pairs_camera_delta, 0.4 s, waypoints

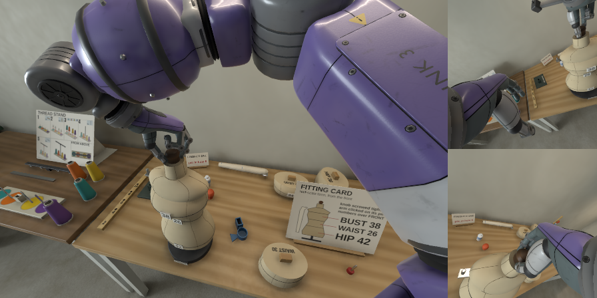R -128 15 392, 3 81 58, 78 -38 50, 22, tips 14 29 123, 24 66 125, 6 67 124, -10 43 55. L -420 88 230, 0 82 57, 4 57 -82, 66, tips 15 -6 125, 24 -87 125, 6 -88 125, -10 -40 66. Base. Camera 646, 0 -82 -57

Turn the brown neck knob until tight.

R: position x=+0 y=+0 z=+0 rotation rx=+0.7 ry=+35.5 rz=+24.8 grip=-15 thumb thumb_x=+4 thumb_y=+29 thumb_z=-12 index index_x=-2 index_y=-14 index_z=-5 middle middle_x=-1 middle_y=-14 middle_z=-6 ring ring_x=+0 ring_y=+0 ring_z=+0 | L: position x=+0 y=+0 z=+0 rotation rx=+0.0 ry=+0.0 rz=+0.0 grip=+1 thumb thumb_x=+0 thumb_y=+0 thumb_z=+0 index index_x=+0 index_y=+0 index_z=+0 middle middle_x=+0 middle_y=+0 middle_z=+0 ring ring_x=+0 ring_y=+0 ring_z=+0 | base forward=+0 left=+0 turn_left=+0.0
